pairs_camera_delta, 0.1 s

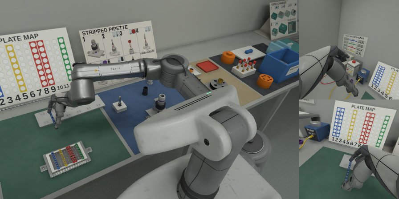R -389 73 912, -47 80 38, -50 -60 62, 52, tips 11 3 134, 16 96 135, 7 47 75, -11 44 66. L -462 4 494, -35 -3 94, 90 25 34, 104, tips 9 10 133, 25 -112 135, 6 -113 135, -11 -113 131. Base. Camera 765, 11 -75 -65

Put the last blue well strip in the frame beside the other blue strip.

R: position x=+15 y=+39 z=-43 rotation rx=-0.1 ry=+0.4 rz=+0.3 grip=-15 thumb thumb_x=+0 thumb_y=+6 thumb_z=+0 index index_x=+0 index_y=-5 index_z=+1 middle middle_x=+0 middle_y=+0 middle_z=+1 ring ring_x=+0 ring_y=+0 ring_z=+0 | L: position x=+0 y=+0 z=+0 rotation rx=+0.0 ry=-0.1 rz=+0.0 | base forward=+0 left=+0 turn_left=+0.0
